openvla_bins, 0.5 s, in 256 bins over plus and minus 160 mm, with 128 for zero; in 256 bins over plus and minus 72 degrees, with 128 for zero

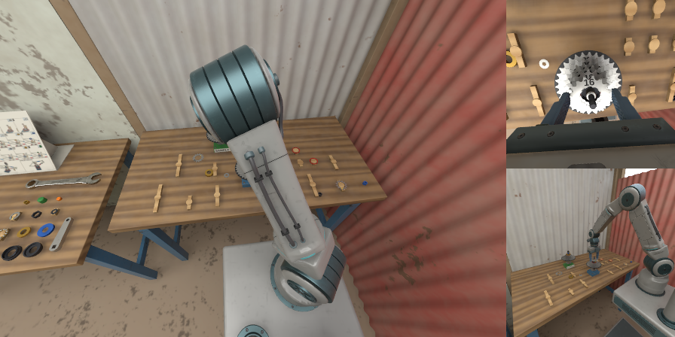R -12 -40 758, 8 60 80, 99 -15 1, 67. Base. Head -7 52. Camera 730, 0 -61 -79

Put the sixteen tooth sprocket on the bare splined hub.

128 131 131 129 129 127 126 128 128 128 128 128
